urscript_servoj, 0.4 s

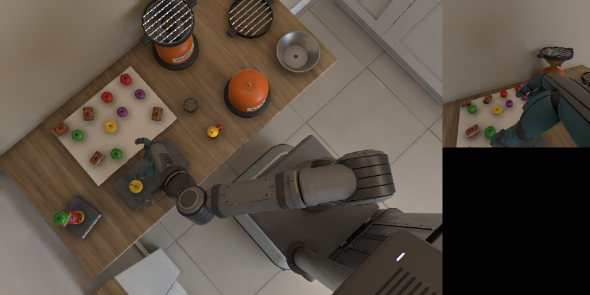R joints -35 -4 23 117 116 -49 -26, 396 309 202, 49 54 -68, 74 -67 0, 45, tips 13 0 105, 12 78 106, 5 37 62. Torso joints 528. Base. Camera 182 243 1084, 12 -11 -99, -66 -75 0
servoj([-0.6184, -0.0780, 0.4001, 2.0501, 2.0303, -0.8588, -0.4467])
rq_move(112)
set_thumb([0.013, 0.000, 0.105])
set_index([0.012, 0.078, 0.106])
set_middle([0.005, 0.037, 0.062])
set_torso([0.528])
set_base([0.000, 0.000, 0.0000])

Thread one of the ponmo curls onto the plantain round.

servoj([-0.4807, -0.1398, 0.2842, 2.2348, 1.8361, -0.6919, -0.2579])
set_thumb([0.012, 0.000, 0.105])
set_index([0.012, 0.079, 0.106])
set_middle([0.005, 0.036, 0.062])
